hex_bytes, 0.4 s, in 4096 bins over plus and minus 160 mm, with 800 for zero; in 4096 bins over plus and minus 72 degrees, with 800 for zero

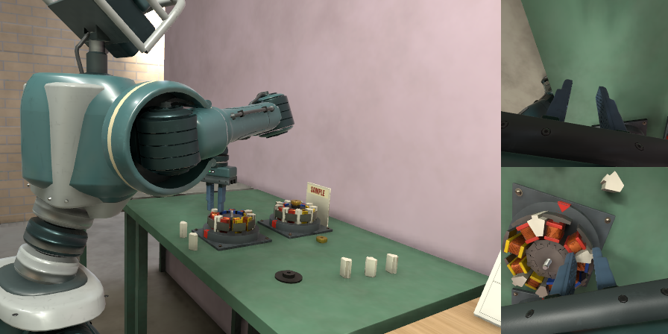R -86 306 1152, 1 100 -1, -88 1 47, 24. L -250 255 1325, 1 100 0, 99 -1 16, 35. Base. Camera 1206, 1 16 99, 100 -5 0

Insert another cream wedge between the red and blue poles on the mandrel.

7F97F87CD7FD7F8804AF0800800800800800800AE1800800800
